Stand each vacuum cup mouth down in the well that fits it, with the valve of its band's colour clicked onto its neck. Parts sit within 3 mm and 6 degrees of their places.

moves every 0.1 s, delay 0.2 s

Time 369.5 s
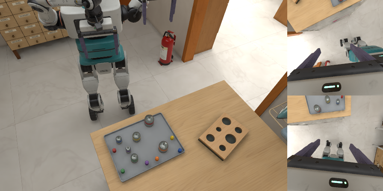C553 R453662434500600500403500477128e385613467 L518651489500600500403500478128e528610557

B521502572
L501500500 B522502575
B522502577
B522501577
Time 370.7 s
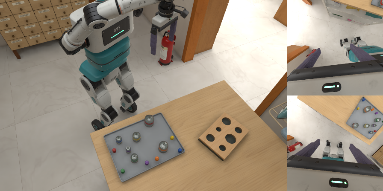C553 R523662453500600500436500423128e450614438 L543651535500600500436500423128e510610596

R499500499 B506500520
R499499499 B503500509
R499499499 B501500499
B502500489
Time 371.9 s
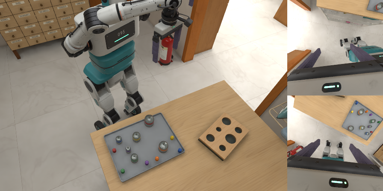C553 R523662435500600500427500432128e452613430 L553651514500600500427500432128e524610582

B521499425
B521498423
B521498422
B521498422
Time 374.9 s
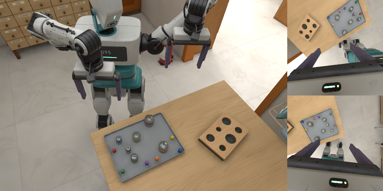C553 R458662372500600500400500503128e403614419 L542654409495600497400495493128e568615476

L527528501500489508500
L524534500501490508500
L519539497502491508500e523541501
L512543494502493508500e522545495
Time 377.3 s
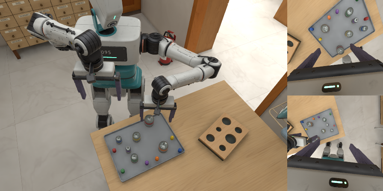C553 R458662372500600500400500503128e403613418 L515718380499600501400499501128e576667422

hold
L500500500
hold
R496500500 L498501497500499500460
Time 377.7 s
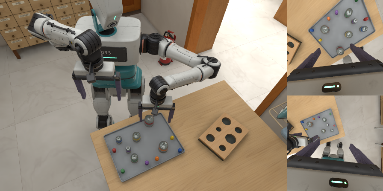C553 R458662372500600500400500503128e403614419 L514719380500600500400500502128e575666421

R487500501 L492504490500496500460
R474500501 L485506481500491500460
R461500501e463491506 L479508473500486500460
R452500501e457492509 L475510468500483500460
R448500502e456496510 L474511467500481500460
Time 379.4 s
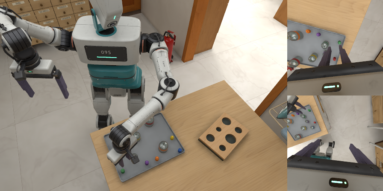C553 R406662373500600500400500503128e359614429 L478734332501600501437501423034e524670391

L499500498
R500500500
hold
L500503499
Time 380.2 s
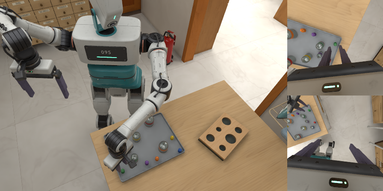C553 R406662373500600500400500503128e360614429 L476737328501600500440500420034e518671390

L501524500
L501517500
L500512500
L500507500
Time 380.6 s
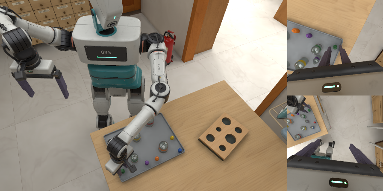C553 R406662373500600500400500503128e360614429 L476749328501600500440500420034e517677390

hold
hold
hold
L499500500500500500466
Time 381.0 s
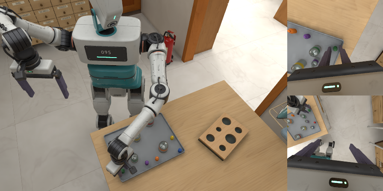C553 R406662373500600500400500503128e360614429 L476752328501600500440500420034e517679391

hold
L500500500
hold
hold
hold
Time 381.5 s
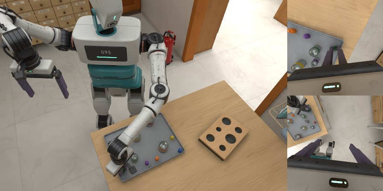C553 R406662373500600500400500503128e360614429 L476752328501600500440500420018e517679391

L500496500
L500488500
L501477501
L504464504
L510460510
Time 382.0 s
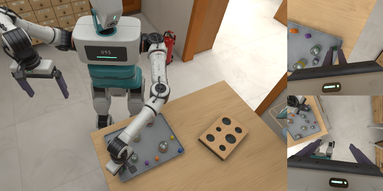C553 R406662373500600500400500503128e360614429 L476749328501600500440500420018e517677390

L515463517
L520474522
L524489525
L523499524
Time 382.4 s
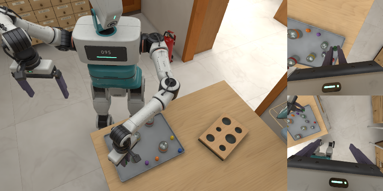C553 R406662373500600500400500503128e360614429 L481732333501600499440499420018e527670391

L517502518
L509502511
hold
L501501501
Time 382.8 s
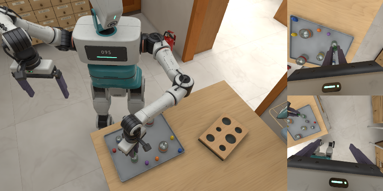C553 R406662373500600500400500503128e360614429 L490731342501600499440500420018e542669395

hold
hold
hold
L499505500
L499510500
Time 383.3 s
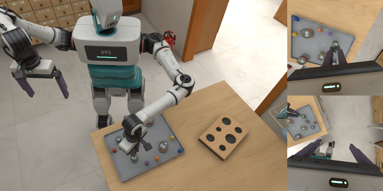C553 R406662373500600500400500503128e360614429 L490731343501600500440500420018e543669396

L499511500
L500509500
L500508500
L500509499
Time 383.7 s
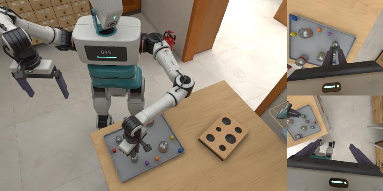C553 R406662373500600500400500503128e360614429 L490735343501600500440500420018e543671396

L500509499
L500509500
L500510500
L500511500
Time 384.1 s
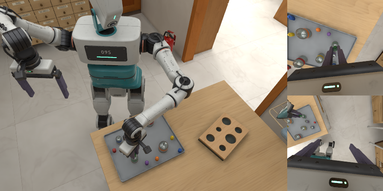C553 R406662373500600500400500503128e360614429 L490738343501600500440500420018e543672396

L500513500
L500514500
L500512500
hold
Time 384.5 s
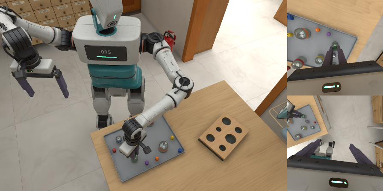C553 R406662374500600500400500503128e360614429 L490740343501600499440500420018e543673396

hold
L500502500
L501491500
L502471500
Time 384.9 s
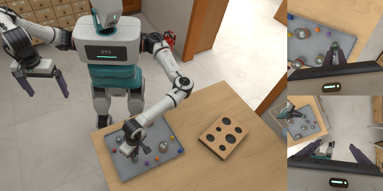C553 R406662374500600500400500503128e360614429 L490740343501600499440500420018e543673396

L505454502
L516453505
L529460508
L539470511
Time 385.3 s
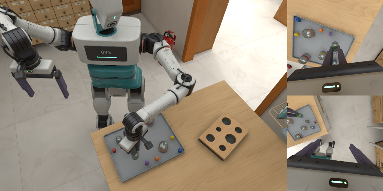C553 R406662373500600500400500503128e360614429 L492726344501600499440500420018e544668396

L545478513
L548488514
L549496513501500500500
L550501513
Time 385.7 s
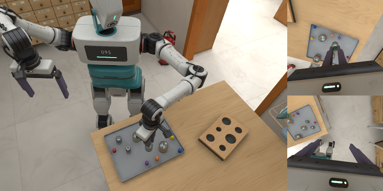C553 R406662373500600500400500503128e360614429 L510714349500600499440499420018e556663403

L550504514
L550506514
L550506514
L550506514
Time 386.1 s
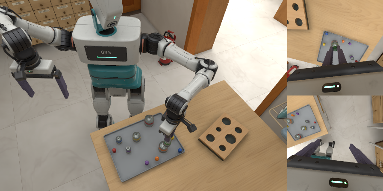C553 R406662373500600500400500503128e360614429 L532714355500600500440500420018e570664415

L550506514
L550505514
L550505514
L550506513
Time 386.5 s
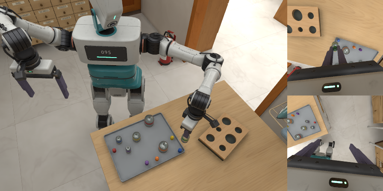C553 R406662373500600500400500503128e360614429 L554717362500600500440500420018e580667428

L550506513
L550506514
L550505514
L551505514
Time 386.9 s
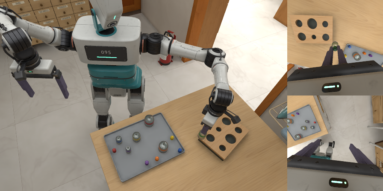C553 R406662373500600500400500503128e360614429 L577720368500600500440500420018e586668440

L550506514
L550506514
L550505513
L550505513
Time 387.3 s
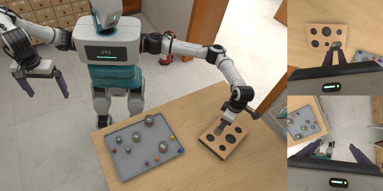C553 R406662373500600500400500503128e360614429 L599722375500600500440500420018e588669447

L549505514
L546505513
L541505511e496496489
L530503507e496495489
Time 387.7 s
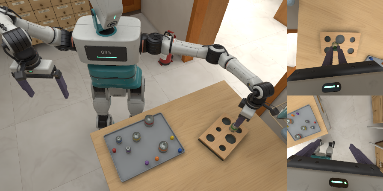C553 R406662373500600500400500503128e360614429 L621725381499600500440500420018e589669448

L519501504
L509501501
hold
L500500500
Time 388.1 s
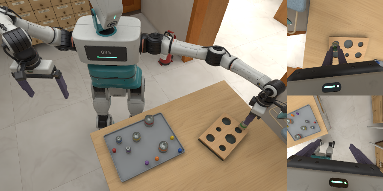C553 R406662373500600500400500503128e359614429 L633726385500600500440500420018e587668444

hold
hold
L496506499
L492513498
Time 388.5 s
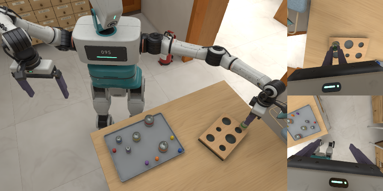C553 R406662373500600500400500503128e360614429 L633726385500600500440500420018e587668444

L493514499
L497512500
L499510500
L500510499
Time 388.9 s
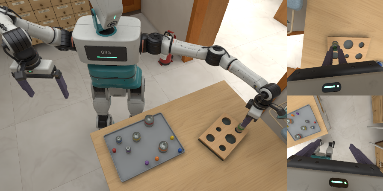C553 R406662373500600500400500503128e360614429 L631731384501600500440501420018e588669446

L500510500
L500508500
L500504500
hold
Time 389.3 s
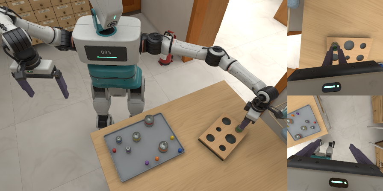C553 R406662373500600500400500503128e360614429 L631736384500600500440500420018e588670446

hold
L500501500500500500516
hold
hold
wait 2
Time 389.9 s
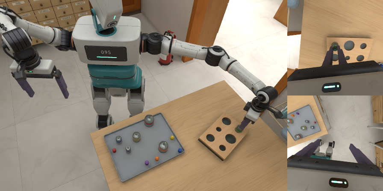C553 R406662373500600500400500503128e360614429 L631736384501600500440500420018e588671446

hold
L500498500
L500490500
L498480499
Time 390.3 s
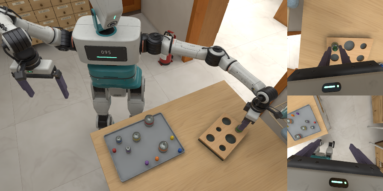C553 R406662373500600500400500503128e360614429 L631736384500600500440500420034e588671446

L489475496
L479477493
L465487488
L453498484
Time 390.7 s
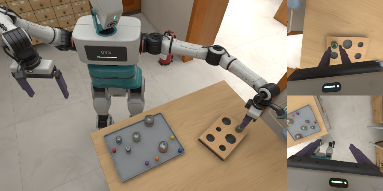C553 R406662373500600500400500503128e360614429 L629729383501600500440500420034e588669447

L449504483
L448505482
L447506482
L447505482
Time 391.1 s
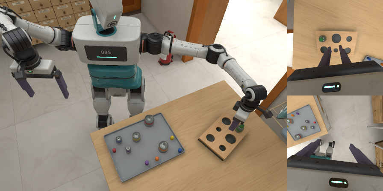C553 R406662373500600500400500503128e360614429 L610726377501600500440501420034e589669448

L447505482
L447505482e494499480
L448505482e492498478
L448504482500500501500e490500476
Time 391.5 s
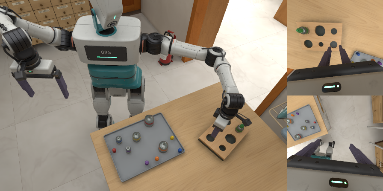C553 R406662373500600500400500503128e360614429 L586728368501600500440501420034e587670443

L448505482e488502474
L448505482e486501472
L448505482e483500470
L448504482
